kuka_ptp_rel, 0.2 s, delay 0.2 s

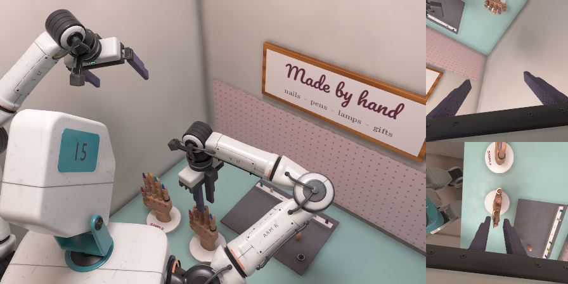R joints 124 53 -95 120 -61 98 15, 345 -206 1051, 0 0 -100, 81 -59 0, 30. L joints 151 2 -101 47 -60 97 -128, 496 15 1379, 56 -10 -82, -5 99 -15, 128. Torso joints 319. Base. Camera -338 -342 1930, 73 11 -68, 9 -99 -6

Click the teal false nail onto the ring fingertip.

R: PTP_REL {A1 -2.87, A2 0.58, A3 -1.00, A4 -5.59, A5 -4.20, A6 0.68, A7 -6.52}
R: GRIP(16.5)
L: PTP_REL {A1 0.05, A2 0.05, A3 0.02, A4 0.09, A5 0.01, A6 0.00, A7 0.05}
